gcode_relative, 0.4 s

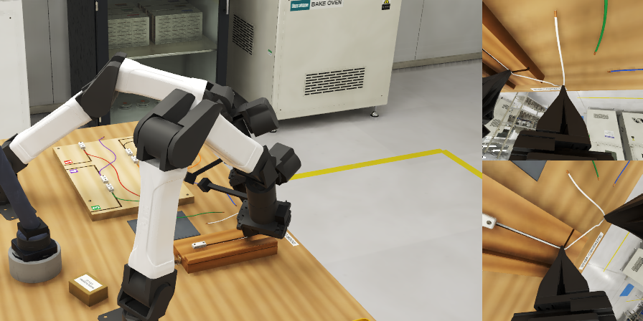R 402 -156 32, 35 25 -90, 76 49 43, 0. L 466 -76 39, 29 -37 -88, 68 72 -8, 0. Camera -512 -1275 914, 56 70 -44, 80 -60 5

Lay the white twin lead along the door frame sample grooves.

T1 G91 G1 X0.0 Y0.0 Z0.0 A0.1 B0.0 C0.0 S0.0
T2 G91 G1 X-17.9 Y19.7 Z-9.1 A2.2 B1.4 C-5.7 S0.0
